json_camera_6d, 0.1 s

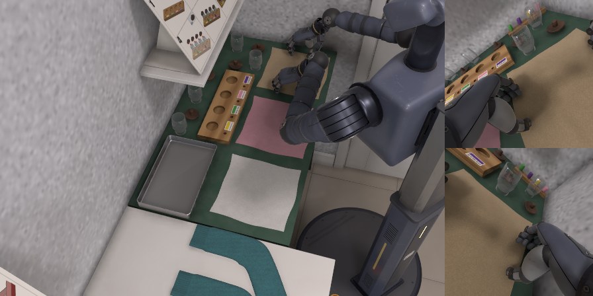R 326 -397 2010, 5 61 79, -95 -23 23, 55, tips 15 11 125, 21 80 125, 4 82 125, -12 80 122, -27 82 109. L 261 -241 1892, 8 52 85, 95 23 -23, 52, tips 15 -13 124, 21 -80 125, 4 -81 125, -12 -80 122, -27 -82 109. Base. Camera 1372, -5 -61 -79
{"right": {"position": [0.326, -0.397, 2.010], "rotation": [-0.322, 0.762, -0.562, -0.945, -0.231, 0.230], "gripper": 0.055, "thumb": [0.015, 0.011, 0.125], "index": [0.021, 0.080, 0.125], "middle": [0.004, 0.082, 0.125], "ring": [-0.012, 0.080, 0.122], "little": [-0.027, 0.082, 0.109]}, "left": {"position": [0.261, -0.241, 1.892], "rotation": [0.313, -0.821, 0.478, 0.946, 0.229, -0.228], "gripper": 0.052, "thumb": [0.015, -0.013, 0.124], "index": [0.021, -0.080, 0.125], "middle": [0.004, -0.081, 0.125], "ring": [-0.012, -0.080, 0.122], "little": [-0.027, -0.082, 0.109]}, "base": [0.000, 0.000, 0.000]}

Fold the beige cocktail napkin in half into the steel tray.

{"right": {"position": [0.328, -0.394, 2.014], "rotation": [-0.323, 0.760, -0.564, -0.945, -0.229, 0.232], "gripper": 0.038, "thumb": [0.015, 0.016, 0.125], "index": [0.021, 0.075, 0.125], "middle": [0.004, 0.077, 0.125], "ring": [-0.012, 0.075, 0.122], "little": [-0.027, 0.078, 0.109]}, "left": {"position": [0.262, -0.240, 1.895], "rotation": [0.314, -0.820, 0.479, 0.946, 0.224, -0.235], "gripper": 0.044, "thumb": [0.015, -0.018, 0.124], "index": [0.021, -0.075, 0.125], "middle": [0.004, -0.077, 0.125], "ring": [-0.012, -0.076, 0.122], "little": [-0.027, -0.077, 0.109]}, "base": [0.000, 0.000, 0.000]}
